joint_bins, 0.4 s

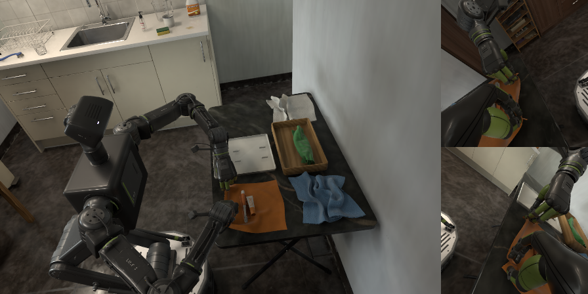R joints 70 44 -76 108 93 -61 -28, 420 -68 14, 1 0 -100, 7 100 1, 11, tips 16 37 122, 23 63 124, 6 62 123, -10 40 59, -21 40 54. L joints 83 47 -86 111 97 -56 -20, 421 80 43, -1 1 -100, -18 98 1, 0, tips 16 -43 122, 23 -54 124, 6 -54 124, -10 -43 56, -22 -42 51. Torso joints 254. Base. Camera 546 -772 1029, -10 74 -66, 99 0 -15

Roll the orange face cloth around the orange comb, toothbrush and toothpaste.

128 127 128 128 128 128 129 4 128 130 128 128 126 128 128 125 128 128 129 126 128 129 126 128 127 128 127 127 128 129 0 128 128 128 128 128 128 128 128 128 128 128 128 128 128 128 128 128 128 128
